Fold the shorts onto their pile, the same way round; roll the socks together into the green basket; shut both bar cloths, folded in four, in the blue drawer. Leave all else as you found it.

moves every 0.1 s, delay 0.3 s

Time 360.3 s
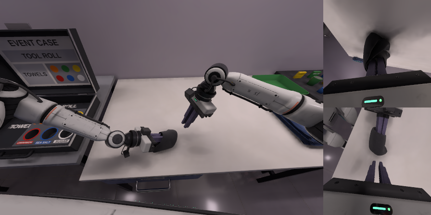C548 R526612323478597492466500594013e601553284 L510629316581552529449536578004e400544298 E505548

R490511497502500496500
R491510497502500497500
R492511497501500497500
R493511498
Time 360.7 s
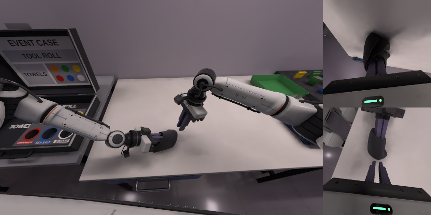C548 R521617322484598494466500594013e596555287 L510629316581552529449536578004e400544298 E505548

R494511498501500499500
R495511498
R496512498500500500500
R497513499
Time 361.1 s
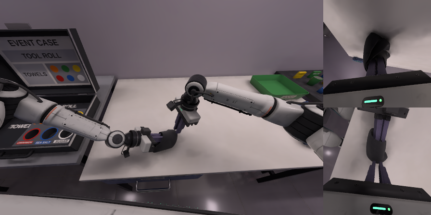C548 R518621321487599495466500594013e593556288 L510629316581552529449536578004e400544298 E505548

R497513499 L500500500
R497513499
R498513499
R498509499
